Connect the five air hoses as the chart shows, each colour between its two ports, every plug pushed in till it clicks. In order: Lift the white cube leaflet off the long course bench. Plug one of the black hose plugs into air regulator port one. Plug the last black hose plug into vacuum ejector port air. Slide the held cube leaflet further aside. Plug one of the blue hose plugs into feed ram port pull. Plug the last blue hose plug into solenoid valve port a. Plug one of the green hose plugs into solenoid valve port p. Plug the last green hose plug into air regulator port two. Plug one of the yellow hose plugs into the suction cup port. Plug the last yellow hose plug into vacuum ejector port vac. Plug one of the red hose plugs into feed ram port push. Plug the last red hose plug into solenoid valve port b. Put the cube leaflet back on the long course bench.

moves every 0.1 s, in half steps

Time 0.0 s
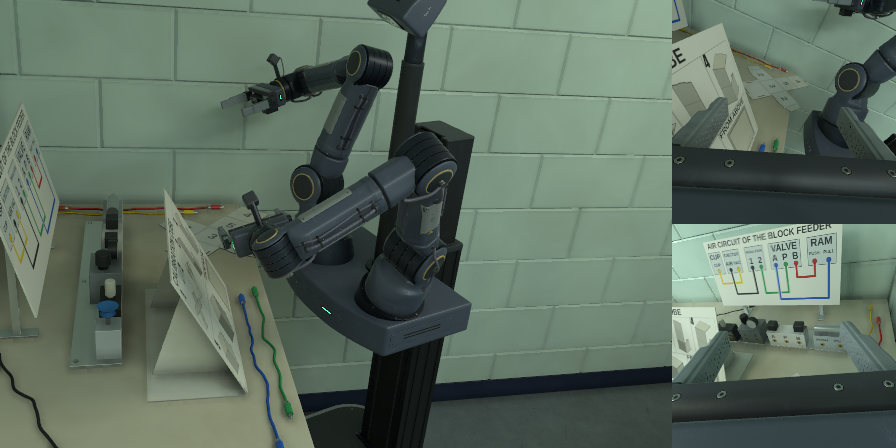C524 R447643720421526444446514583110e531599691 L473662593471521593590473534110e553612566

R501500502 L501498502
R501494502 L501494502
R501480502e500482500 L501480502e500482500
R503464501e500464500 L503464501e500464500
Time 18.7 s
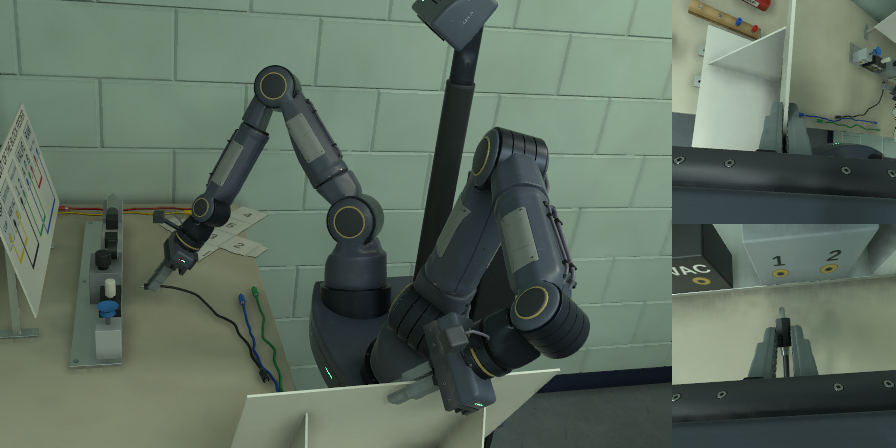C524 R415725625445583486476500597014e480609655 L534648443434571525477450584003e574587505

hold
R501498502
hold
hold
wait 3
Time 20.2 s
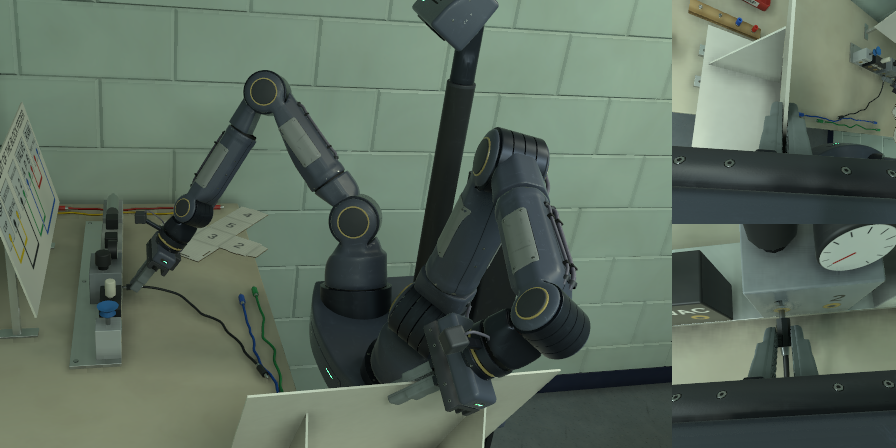C524 R406725623445583487476500597014e475610649 L534648443434571525478450584003e574587505

R478498495
R475498494501498502500
R475500494
R481500495
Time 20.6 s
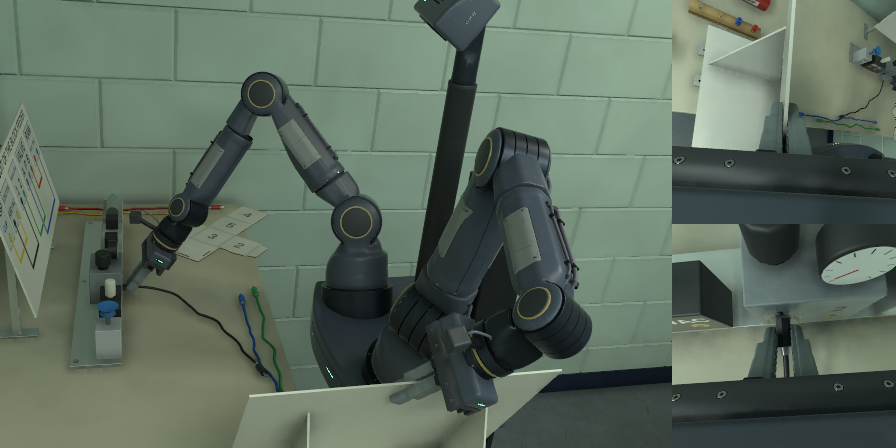C524 R404725623446583487476500597014e473610645 L534648443434571525478450584003e574587505

R497498499499500503500
R505498501
R507498500
hold
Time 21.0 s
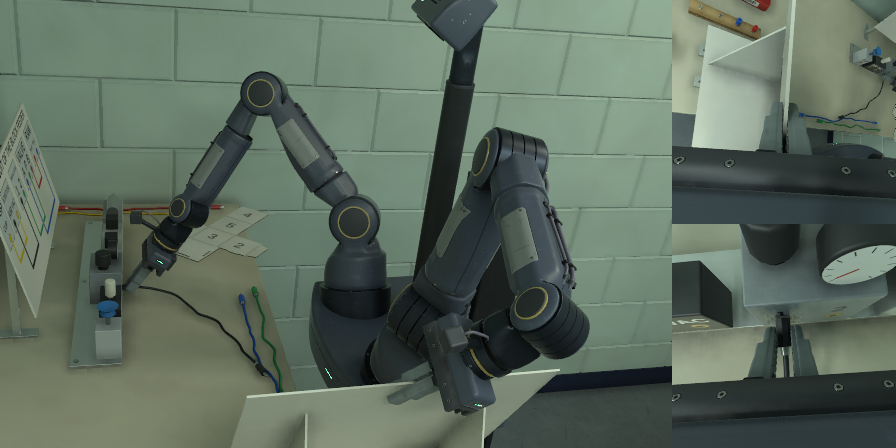C524 R404725623445583487476499597014e474610647 L534648443434571525477450584003e574587505

hold
R504498500500500500513
hold
hold
hold
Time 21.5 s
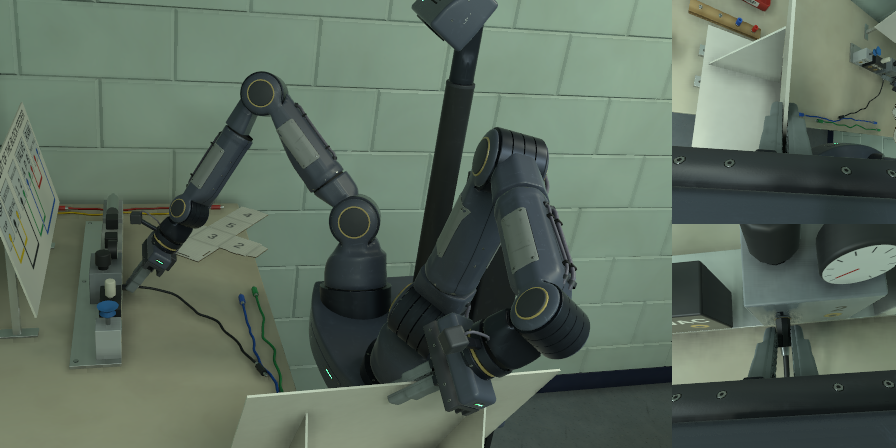C524 R404725623445583487476499597014e474610647 L534648443434571525477450584003e574587505

hold
R504498502
R511486503498498501508
R528462504
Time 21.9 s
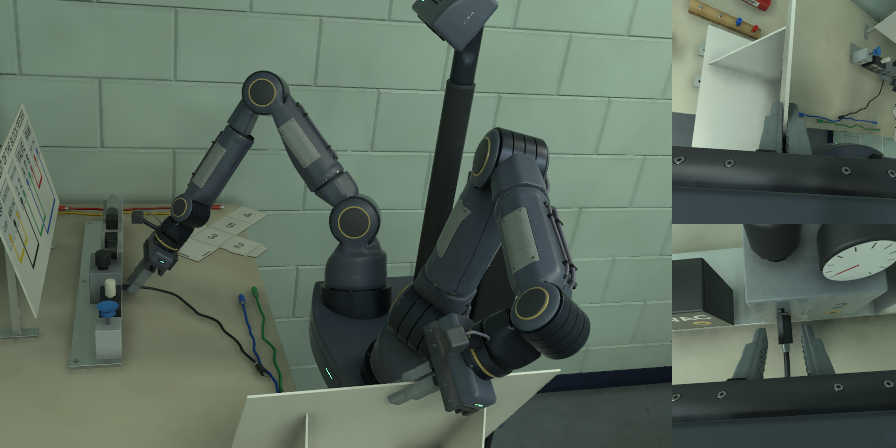C524 R405724623445582486475500597035e475609648 L534648443434571525477450584003e574587505

R550444498501486497500
R570436481502462496500
R582450462502444496500
R590470445501436495500
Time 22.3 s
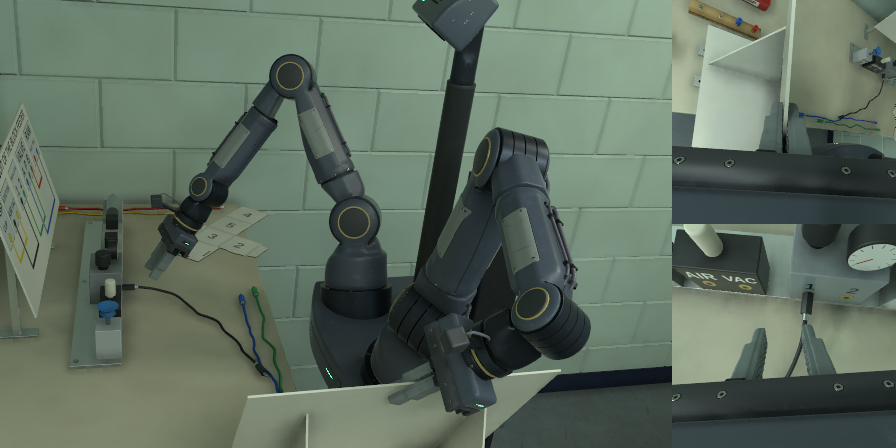C524 R419712619451584475452499588035e490599650 L534648443434571525478450584003e574587505

R591486435501432495500
R592494428504430495500
R591500426504430495500
R590502429502432496500e498502504
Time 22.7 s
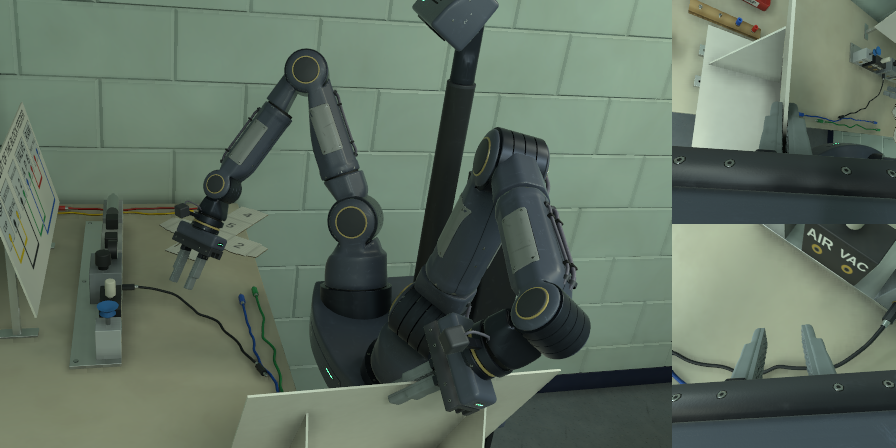C524 R439710603472586457415499553035e495597652 L534648443434571525478450584003e574587505

R591504430503432498500e493502500
R593504429505430497500e487502489
R591502430505432497500e480502482
R590502433504434500500
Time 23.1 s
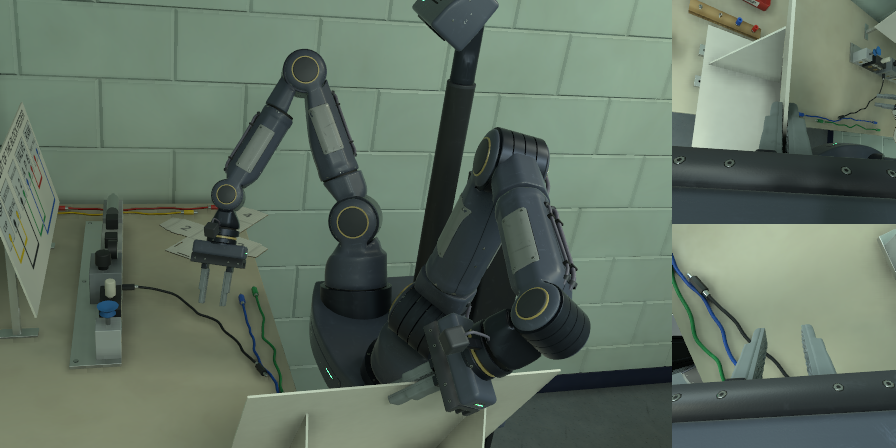C524 R459711588498588453400500504035e493597650 L534648443434571525477450584003e574587505

R591508435504432500500
R588518437504432500500
R576526444503442501500
R562532455503460501500
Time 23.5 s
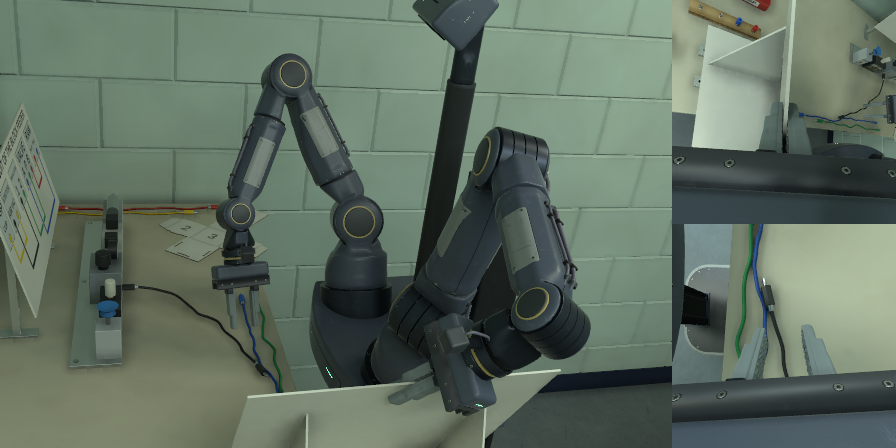C524 R477715574519590460410500456035e483600641 L534648443434571525477450584003e574587505

R540526473500478500500
R518512491500490500500
R504502500
R501498502
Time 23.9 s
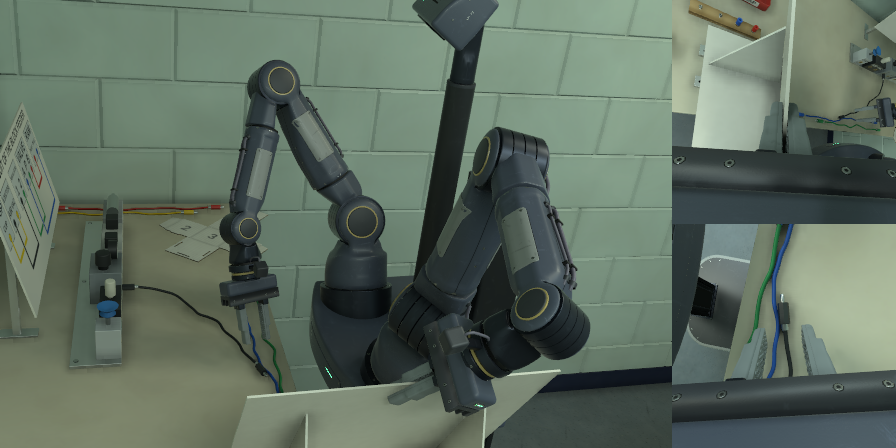C524 R482719570523590463415500447035e478602636 L534648443434571525478450584003e574587505

hold
R505508497500500500487
R511524487500498500500
R514536480500496500500
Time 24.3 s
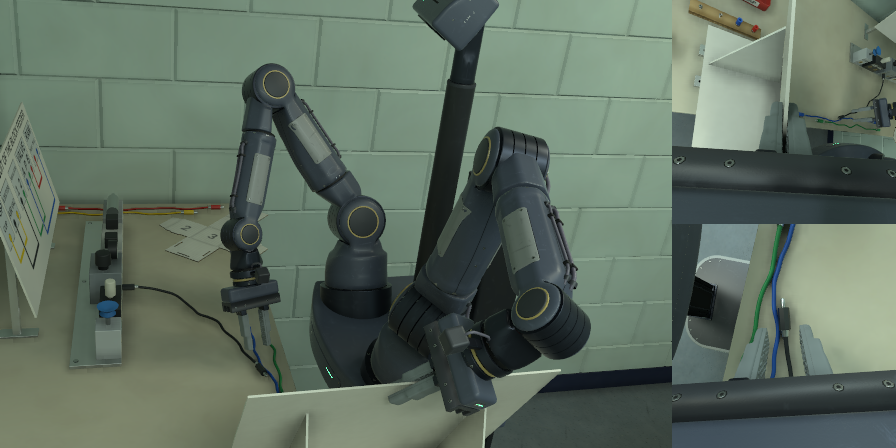C524 R484722568524590464416500446023e476603633 L534648443434571525477450584003e574587505

R515542479
R514538484498498501500
R511532491
R500520493
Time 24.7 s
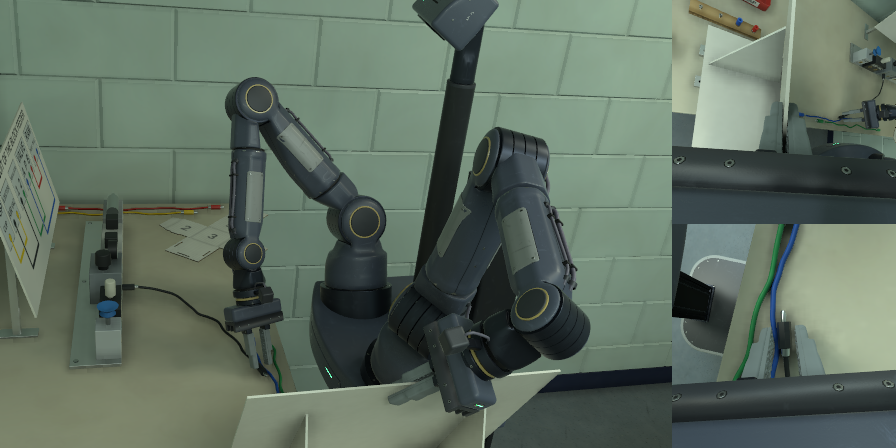C524 R486730565524590464417500444022e468609625 L534648443434571525478450584003e574587505

R490506492500500500500
R485500491
R489498493
R493502497
